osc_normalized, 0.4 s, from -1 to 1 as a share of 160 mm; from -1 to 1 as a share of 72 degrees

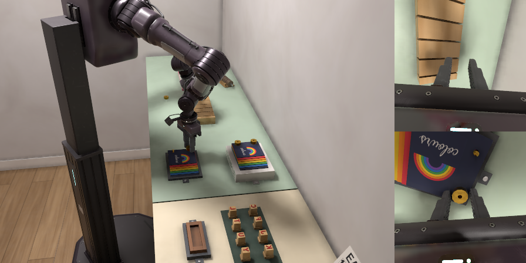R 250 -249 45, 0 0 -100, 6 100 0, 33. L 496 -14 125, 52 -7 -85, 76 -41 50, 28. Base. Camera -513 -1357 913, 51 70 -51, 80 -59 -2

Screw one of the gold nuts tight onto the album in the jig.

[-0.004, 0.012, -0.004, 0.000, 0.000, 0.661, 0.41, 0.000, 0.000, 0.000, 0.000, 0.000, 0.000, 0.50, 0.000, 0.000, 0.000]
